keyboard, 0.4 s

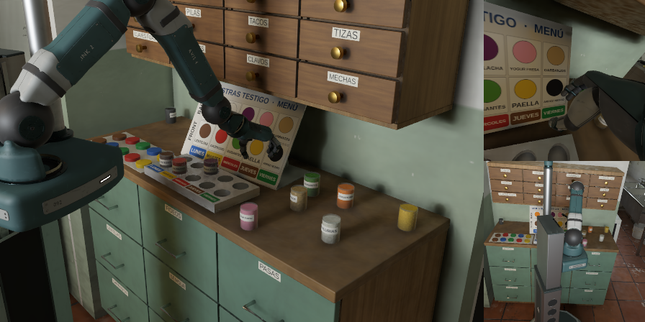R 45 539 1371, 0 89 46, 98 -8 16, 54, tips 15 12 124, 21 81 125, 4 81 125. Base. Camera 1500, 0 38 92, 100 0 0

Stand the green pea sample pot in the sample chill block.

> d74 f5 s19 i9 e12 j2
